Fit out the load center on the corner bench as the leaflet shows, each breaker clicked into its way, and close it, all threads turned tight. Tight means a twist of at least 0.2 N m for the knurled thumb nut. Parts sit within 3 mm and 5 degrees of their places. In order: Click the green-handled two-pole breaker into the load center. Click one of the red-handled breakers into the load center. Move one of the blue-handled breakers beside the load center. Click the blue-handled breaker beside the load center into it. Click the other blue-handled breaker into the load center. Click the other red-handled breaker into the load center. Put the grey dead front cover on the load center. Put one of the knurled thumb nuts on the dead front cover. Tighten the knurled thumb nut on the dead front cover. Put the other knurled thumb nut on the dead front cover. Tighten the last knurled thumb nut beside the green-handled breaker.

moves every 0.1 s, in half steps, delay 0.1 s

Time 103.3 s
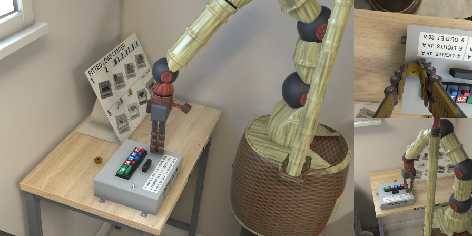C532 R502717554500600500469500405024e570569563

R502496499500620500500
R502496499500622500500
R502496499500622500500
R502494499500620500500
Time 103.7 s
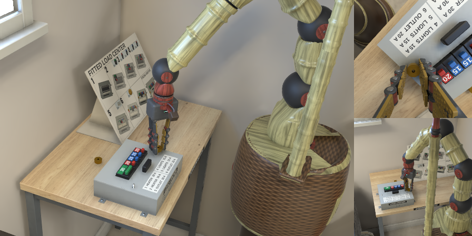C532 R502717554500600500408500461024e570569563

R502494499500620500500
R502494499500620500500
R500494500500620500500
R501494502500620500500
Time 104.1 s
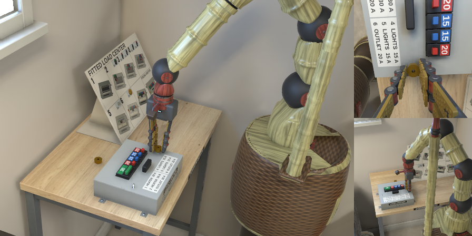C532 R502717553500600500410500544024e570569562

R501494502500620500500
R501494502500596500500
R503494501500550500500
hold
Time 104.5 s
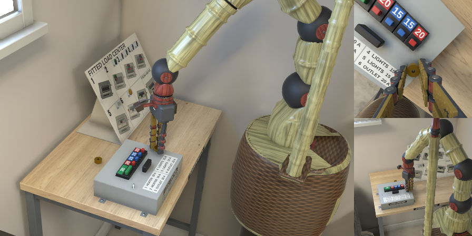C532 R502717553500600500463500593024e570569563

hold
hold
R503494501500500500510
R503494501500500500508
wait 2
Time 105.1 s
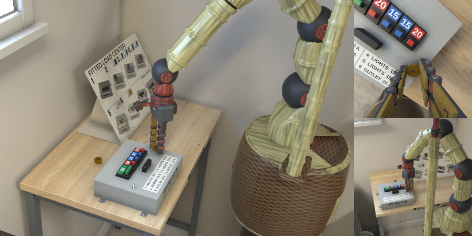C532 R502717553500600500465500594024e570569562

hold
R503498501
R503494501500474500500
R503486501500428500500
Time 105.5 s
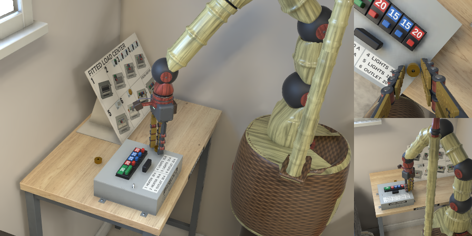C532 R502716553500600500464500593032e570569562

R504482503498394501500
R504488503498382501500
R504494503500380500500
R503498501500380500500
